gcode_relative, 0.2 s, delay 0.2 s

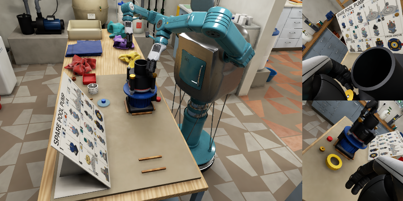R 347 -389 214, 0 0 -100, 51 86 0, 31, tips 15 23 125, 24 70 126, 6 70 125. L 457 35 241, 1 1 -100, -78 -62 -2, 33, tips 15 -24 124, 24 -70 125, 7 -75 126. Base. Camera 995 766 735, -48 -65 -59, -83 55 7

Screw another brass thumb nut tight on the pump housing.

T1 G91 G1 X0.0 Y0.0 Z0.0 A0.0 B0.0 C0.0 S31.4
T2 G91 G1 X1.2 Y7.3 Z-1.0 A0.2 B-0.4 C11.8 S28.3
T2 M100 (middle) -0.5 1.5 -0.9
